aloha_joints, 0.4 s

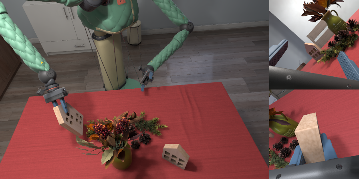R joints 33 119 -83 122 -12 -19 -32, 410 -804 268, 67 -26 -70, -62 -72 -32, 30. L joints 50 19 -108 102 -83 -52 64, 543 -255 132, 54 -81 25, -25 -44 -86, 110. Torso joints 818. Camera 1110 -956 1049, -48 49 -73, 75 66 -5
[0.865, 0.328, -1.891, 1.777, -1.448, -0.903, 1.122, 1.00, 0.578, 2.080, -1.447, 2.128, -0.204, -0.332, -0.566, 0.27, 0.818]

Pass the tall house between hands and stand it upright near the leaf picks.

[0.866, 0.330, -1.891, 1.781, -1.449, -0.903, 1.120, 1.00, 0.426, 1.973, -1.236, 1.948, 0.240, -0.413, -1.031, 0.00, 0.818]
